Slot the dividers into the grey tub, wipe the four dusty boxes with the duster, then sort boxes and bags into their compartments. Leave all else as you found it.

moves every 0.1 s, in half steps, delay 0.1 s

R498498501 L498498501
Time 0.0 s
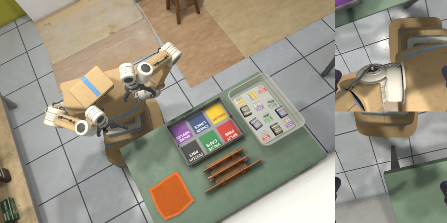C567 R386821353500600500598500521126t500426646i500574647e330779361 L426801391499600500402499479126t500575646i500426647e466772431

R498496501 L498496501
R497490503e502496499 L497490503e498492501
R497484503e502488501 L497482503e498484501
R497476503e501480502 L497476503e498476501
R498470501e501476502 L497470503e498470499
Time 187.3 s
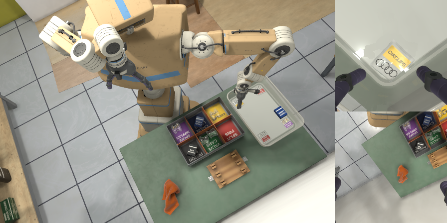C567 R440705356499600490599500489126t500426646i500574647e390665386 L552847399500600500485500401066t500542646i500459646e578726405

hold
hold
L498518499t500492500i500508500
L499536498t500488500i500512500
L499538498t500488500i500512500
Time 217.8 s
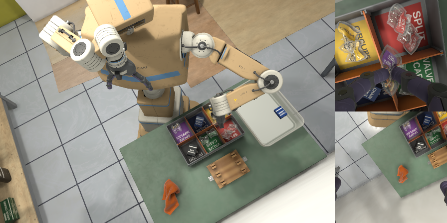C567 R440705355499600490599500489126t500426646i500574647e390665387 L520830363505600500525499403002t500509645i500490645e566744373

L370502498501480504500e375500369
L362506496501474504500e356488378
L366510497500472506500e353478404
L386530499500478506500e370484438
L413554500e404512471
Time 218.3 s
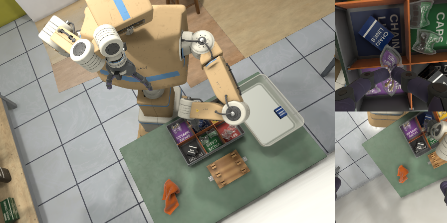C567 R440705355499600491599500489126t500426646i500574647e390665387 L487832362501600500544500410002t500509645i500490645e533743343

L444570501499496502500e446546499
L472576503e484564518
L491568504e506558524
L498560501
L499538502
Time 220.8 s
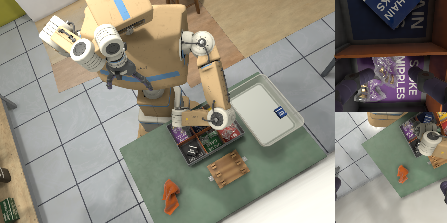C567 R440705356499600491599500489126t500426646i500574647e390665387 L477850362500600500547500412043t500530646i500470646e520755343

L499466502
hold
hold
hold
L497496503
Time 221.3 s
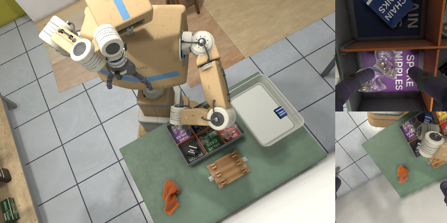C567 R440705356499600491599500489126t500426646i500574647e390665387 L477845362500600500547500412043t500530646i500471646e520752341

hold
hold
hold
hold
L498470501t500506500i500494500
L503442503t500518500i500482500e501456484
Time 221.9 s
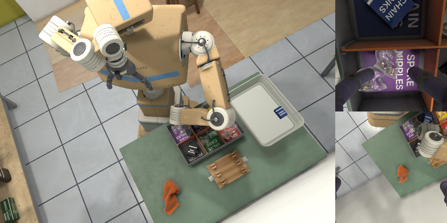C567 R440705356499600491599500489126t500426646i500574647e390665387 L477845362500600500547500412043t500530646i500471646e520752341

L533428507504500499500i500482500e528426483
L571432514510500501500e576424505
L603454519514500502500i500495500e632450540
L624480523518500503500e661474579
L638494525518500501500
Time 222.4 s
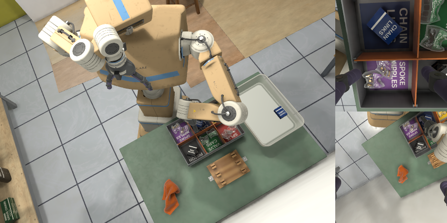C567 R440705356499600491599500489126t500426646i500574647e390665387 L490831364499600505547505412079t500548646i500453647e534738342

L638496525512500501500
L634496526504498499500
L634496528499498498500
L634496526495500496500
L637496524492500498500
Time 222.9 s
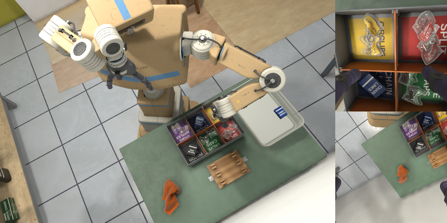C567 R440705356499600491599500489126t500426646i500574647e390665387 L525830369498599514548513413079t500548646i500452647e569732374

L636494526492500498500
L638494527493498496500
L635494528493500496500e502492609
L638494527493500496500e496496586
L632496525492500498500e496494559
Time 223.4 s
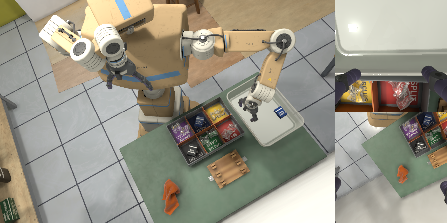C567 R440705356499600491599500489126t500426646i500574647e390665387 L561830375498600508549507413080t500548646i500452647e578727409

L636496526492500498500e496494534
L636502526493500496500e496500515
L626512523491498495500
L598542520
L569566513
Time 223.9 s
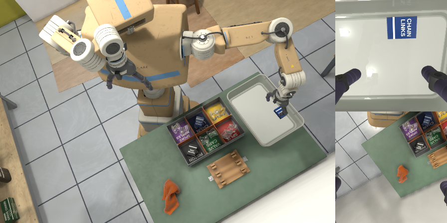C567 R440705356499600490599500489126t500426646i500574647e390665387 L596831380499600501550502413080t500548646i500452647e577726418

L538570505e504516412
L515556500
L497532503501502498500
L493510502
hold
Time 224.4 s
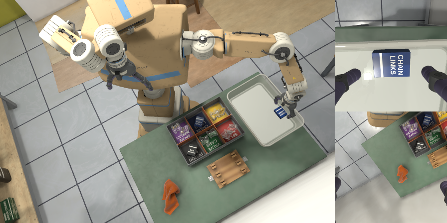C567 R440705355499600491599500490126t500426646i500574647e390665387 L606846382500600501550501413080t500548646i500452647e577730401

hold
hold
hold
hold
L496496501
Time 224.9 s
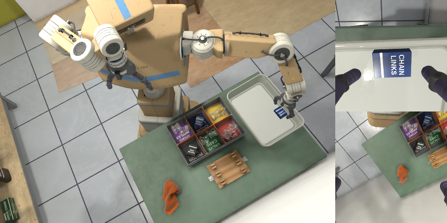C567 R440705356499600491599500489126t500426646i500574647e390665387 L606846381500600501549501413080t500548646i500452647e577730401

hold
hold
L498494501
hold
hold
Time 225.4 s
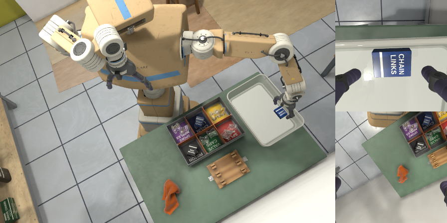C567 R440705356499600491599500489126t500426646i500574647e390665387 L606847381500600501549501413080t500548646i500452647e577730401

hold
hold
hold
hold
hold
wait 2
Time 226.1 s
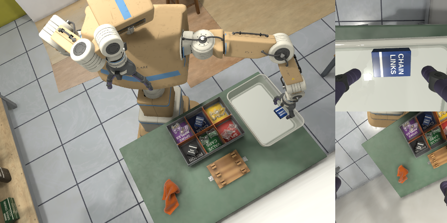C567 R440705356499600491599500489126t500426646i500574647e390665387 L606847381500600501549501413080t500548646i500452647e577730401

L501508502498500499500t500492500i500507500
L503522503t500487500i500512500
L501530502i500512500
L498528501i500507500e490528470
L498516501t500496499i500506499
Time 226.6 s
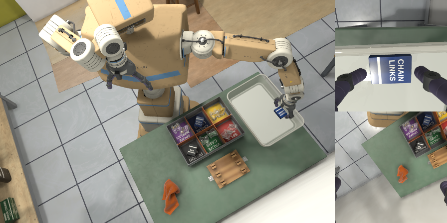C567 R440705356499600490599500489126t500426646i500574647e390665387 L606851381500600500549500413059t500537646i500462647e576732395

L497504503t500492499i500512498
Lt500488498i500519496
L498492501t500488498
L498470501t500486497i500519496
L498442501
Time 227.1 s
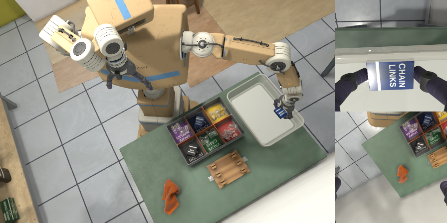C567 R440705356499600490599500489126t500426646i500574647e390665387 L606854381500600500549500413053t500535646i500465646e576735394

Re505504495 L491408502e511444570
L479388502500502500500
L448390500502510501500
L410420493505518504500
L382454489510526503500
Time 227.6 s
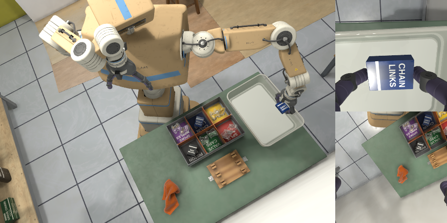C567 R440705356499600491599500490126t500426646i500574647e389665386 L602833381501600500547499412052t500534646i500465646e578721412

L369484486510530503500
L359500485510530503500
L360504487510528503500
L362504490510528503500
L362504490507530504500
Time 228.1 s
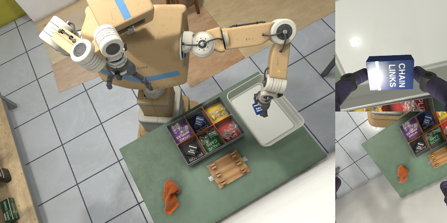C567 R440705355499600491599500489126t500426646i500574647e390665386 L569828378501600508524507403052t500534646i500465646e578719410

L362504490507530504500
L356502488510530503500
L362502488510528503500e460568364
L363502486510528503500e438562351
L363502486508528502500e407546338
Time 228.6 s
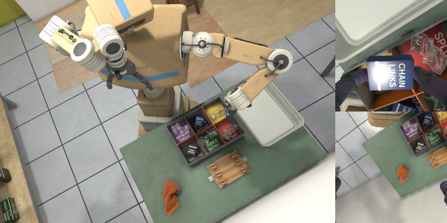C567 R440705355499600490599500489126t500426646i500574647e390665386 L534829376502599515497515401052t500534646i500465646e573734384

L359506491508528502500e381532339
L370516490503528503500e367518360
L390530494497524503500e379526405
L428552498486516504500e424544460
L465564505477506508500
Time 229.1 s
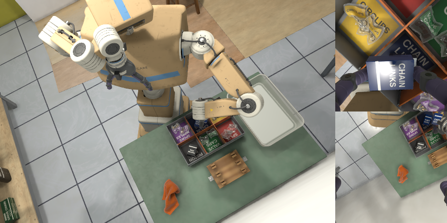C567 R440705355499600491599500489126t500426646i500574647e390665387 L501834373505598517473518405052t500534646i500465646e544743348

L490560506475502507500
L499544504477500506500
L499526502486500504500
L497516503
L498506501
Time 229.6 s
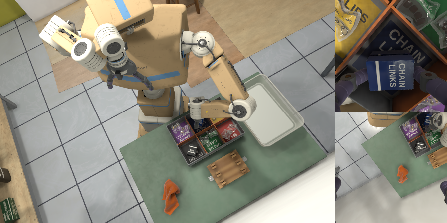C567 R440705356499600490599500489126t500426646i500574647e390665387 L497847373500600500470500405052t500534646i500465646e541754352

L499500502498498499500
hold
L499496504
hold
hold
